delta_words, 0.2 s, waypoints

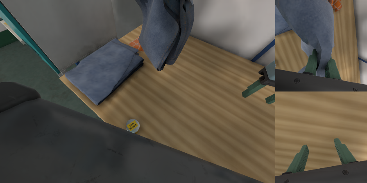R 392 321 182, 0 100 0, 94 0 -33, 59. L 75 70 420, 17 95 25, 91 -25 34, 17. Base. Head 20 58. Camera 1273, 0 85 53, 100 0 0

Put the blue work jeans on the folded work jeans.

R near 1 L left 46 up 2 away 54 ccw 10 tipright 4 close 7 B500500500 E499499
